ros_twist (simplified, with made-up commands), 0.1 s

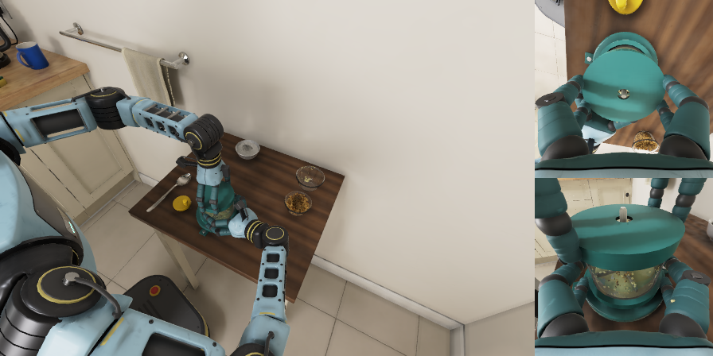R 427 -111 41, -1 95 -30, 100 1 0, 89, tips 18 -51 131, 19 54 132, -19 58 131, -19 -57 132. L 429 -93 103, -1 -2 -100, 86 51 -2, 94, tips 20 54 131, 19 -56 131, -19 -54 132, -19 54 132. Base. Camera 190 -484 679, 51 42 -75, 67 -74 3

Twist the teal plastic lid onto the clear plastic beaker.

right_twist: {linear: {x: 0.000, y: 0.000, z: 0.000}, angular: {x: 0.00, y: 0.00, z: 0.00}}
right_gripper: {position: 0.074}
right_thumb: {thumb_x: 0.000, thumb_y: 0.000, thumb_z: 0.000}
right_index: {index_x: 0.000, index_y: 0.000, index_z: 0.000}
right_middle: {middle_x: 0.000, middle_y: 0.000, middle_z: 0.000}
right_ring: {ring_x: 0.000, ring_y: 0.000, ring_z: 0.000}
left_twist: {linear: {x: -0.002, y: 0.003, z: -0.017}, angular: {x: 0.00, y: 0.00, z: 0.00}}
left_gripper: {position: 0.079}
left_thumb: {thumb_x: 0.000, thumb_y: 0.000, thumb_z: 0.000}
left_index: {index_x: 0.000, index_y: 0.000, index_z: 0.000}
left_middle: {middle_x: 0.000, middle_y: 0.000, middle_z: 0.000}
left_ring: {ring_x: 0.010, ring_y: 0.000, ring_z: -0.001}
cmd_vel: {linear: {x: 0.000, y: 0.000}, angular: {z: 0.00}}
